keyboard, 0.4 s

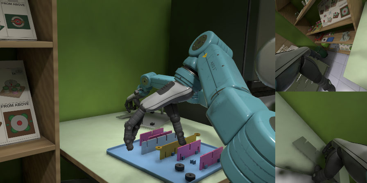R -10 394 1470, 4 100 3, -66 0 75, 31, tips 16 15 108, 16 79 109, 6 43 74. L 47 221 603, 0 100 0, 98 0 18, 96, tips 15 12 123, 21 -106 124, 4 -106 125. Base. Camera 400, 1 18 98, 100 -3 0

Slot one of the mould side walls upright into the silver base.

R> f3
